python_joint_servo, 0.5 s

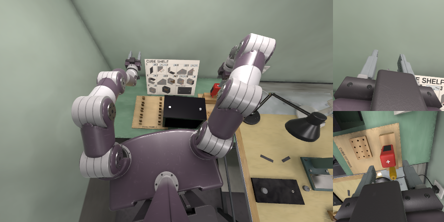R joints 35 40 26 70 0 43 -113, 454 -462 1084, 1 0 -100, 98 -22 1, 64. L joints -9 52 48 47 -4 -58 0, 728 69 1154, 98 -22 2, -21 -98 -5, 48. Torso joints 900. Base. Camera 3 -12 1753, 41 -7 -91, -18 -98 0
right.servo_j([0.610, 0.692, 0.459, 1.221, 0.005, 0.755, -1.967])
right.gripper.move(0.064)
left.servo_j([-0.156, 0.912, 0.833, 0.817, -0.073, -1.012, -0.008])
left.gripper.move(0.048)
torso.move(0.900)
base.move(0.000, 0.000, 0.000)

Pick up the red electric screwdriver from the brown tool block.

right.servo_j([0.609, 0.829, 0.489, 1.156, -0.007, 0.653, -1.958])
